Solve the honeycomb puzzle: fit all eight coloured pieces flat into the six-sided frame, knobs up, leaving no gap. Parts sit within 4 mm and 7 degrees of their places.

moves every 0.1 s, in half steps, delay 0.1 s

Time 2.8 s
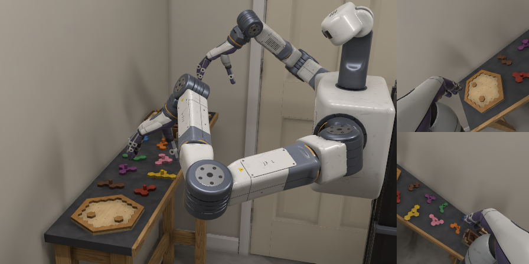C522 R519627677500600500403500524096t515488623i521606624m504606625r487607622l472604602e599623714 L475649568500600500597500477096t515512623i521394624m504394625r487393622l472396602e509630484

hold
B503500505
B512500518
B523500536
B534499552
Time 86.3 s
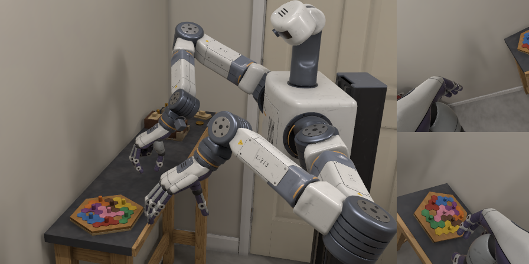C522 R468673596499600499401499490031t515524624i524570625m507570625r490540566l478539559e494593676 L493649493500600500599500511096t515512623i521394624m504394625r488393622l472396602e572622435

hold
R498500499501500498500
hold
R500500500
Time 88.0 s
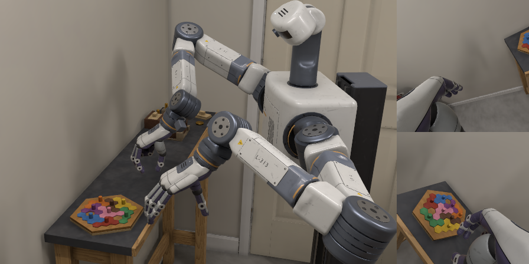C522 R468673596500600500400500491031t515524624i524570625m507570625r490540566l478539559e494593676 L493649493500600500599500511096t515512623i521394624m504394625r487393622l472396602e572622435

done
